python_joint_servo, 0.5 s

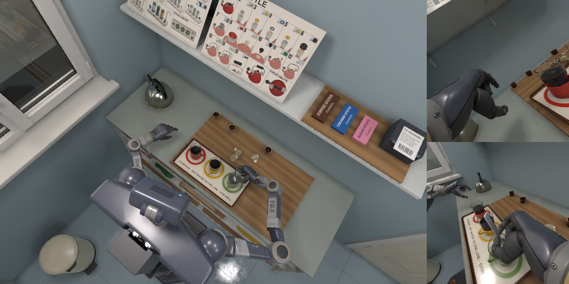R joints 54 77 -95 81 136 -60 -18, 465 -98 965, -50 56 -66, 73 68 2, 0, tips 18 35 106, 19 57 108, 6 45 63, -10 43 56, -22 42 51. L joints 87 7 -36 107 79 -74 -64, 456 342 952, 66 -24 -71, -67 24 -71, 32, tips 15 -14 125, 15 -79 126, 6 -44 74, -10 -40 66, -22 -39 60. Torso joints 568. Base. Camera -5 -210 2347, 37 22 -91, 60 -80 5
right.servo_j([0.935, 1.337, -1.655, 1.409, 2.365, -1.048, -0.321])
right.gripper.move(0.000)
right.move_thumb(0.018, 0.035, 0.106)
right.move_index(0.019, 0.057, 0.108)
right.move_middle(0.006, 0.045, 0.063)
right.move_ring(-0.010, 0.043, 0.056)
right.move_little(-0.022, 0.042, 0.051)
left.servo_j([1.520, 0.114, -0.631, 1.864, 1.372, -1.298, -1.125])
left.gripper.move(0.032)
left.move_thumb(0.015, -0.014, 0.125)
left.move_index(0.015, -0.079, 0.126)
left.move_middle(0.006, -0.044, 0.074)
left.move_ring(-0.010, -0.040, 0.066)
left.move_little(-0.022, -0.039, 0.060)
torso.move(0.568)
base.move(0.000, 0.000, 0.000)

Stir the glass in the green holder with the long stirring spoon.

right.servo_j([0.976, 1.329, -1.658, 1.461, 2.345, -1.041, -0.305])
right.move_thumb(0.018, 0.040, 0.104)
right.move_index(0.020, 0.051, 0.105)
right.move_ring(-0.010, 0.042, 0.056)
right.move_little(-0.021, 0.041, 0.051)
left.move_index(0.015, -0.080, 0.126)
left.move_middle(0.006, -0.044, 0.073)
left.move_ring(-0.010, -0.041, 0.065)
left.move_little(-0.021, -0.039, 0.060)
